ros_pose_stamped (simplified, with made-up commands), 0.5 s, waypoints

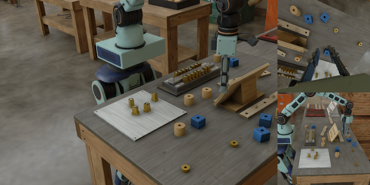R 618 -38 176, -1 -1 -100, 57 -82 0, 35. Base. Camera 1247 -875 704, -71 53 -47, 62 78 -7
pose: {position: {x: 0.6177, y: -0.0384, z: 0.1758}, orientation: {x: 0.953, y: 0.302, z: -0.005, w: 0.002}}
gripper: {position: 0.0354}
base: {forward: 0.0000, left: 0.0000, turn_left: 0.000}

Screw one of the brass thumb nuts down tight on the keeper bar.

pose: {position: {x: 0.7099, y: -0.0926, z: 0.1166}, orientation: {x: 0.994, y: 0.111, z: 0.001, w: 0.003}}
